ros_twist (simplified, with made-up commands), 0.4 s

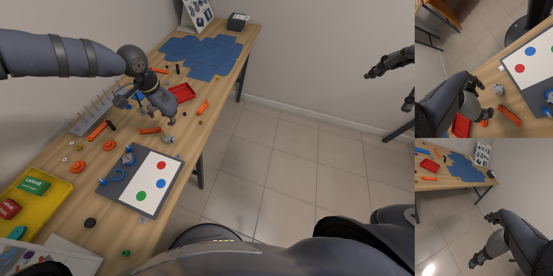R 379 -479 1128, 0 0 -100, 100 0 0, 96, tips 15 -12 123, 21 106 124, 4 106 125, -13 107 122, -28 104 102. L 527 99 939, 26 33 -91, 34 85 40, 32, tips 15 -14 124, 15 -79 126, 7 -43 74, -10 -41 66, -22 -39 60. Base. Camera 120 -10 1395, 55 -8 -83, -14 -99 0

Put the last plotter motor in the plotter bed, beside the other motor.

right_twist: {linear: {x: 0.000, y: 0.000, z: 0.000}, angular: {x: 0.00, y: 0.00, z: 0.00}}
right_gripper: {position: 0.096}
right_thumb: {thumb_x: 0.000, thumb_y: 0.000, thumb_z: 0.000}
right_index: {index_x: 0.000, index_y: 0.000, index_z: 0.000}
right_middle: {middle_x: 0.000, middle_y: 0.000, middle_z: 0.000}
right_ring: {ring_x: 0.000, ring_y: 0.000, ring_z: 0.000}
right_little: {little_x: 0.000, little_y: 0.000, little_z: 0.000}
left_twist: {linear: {x: -0.002, y: 0.001, z: -0.029}, angular: {x: -0.07, y: 0.09, z: -1.21}}
left_gripper: {position: 0.032}
left_thumb: {thumb_x: 0.000, thumb_y: 0.000, thumb_z: 0.000}
left_index: {index_x: 0.000, index_y: 0.000, index_z: 0.000}
left_middle: {middle_x: 0.000, middle_y: 0.000, middle_z: 0.000}
left_ring: {ring_x: 0.000, ring_y: 0.000, ring_z: 0.000}
left_little: {little_x: 0.000, little_y: 0.000, little_z: 0.000}
cmd_vel: {linear: {x: 0.000, y: 0.000}, angular: {z: 0.000}}
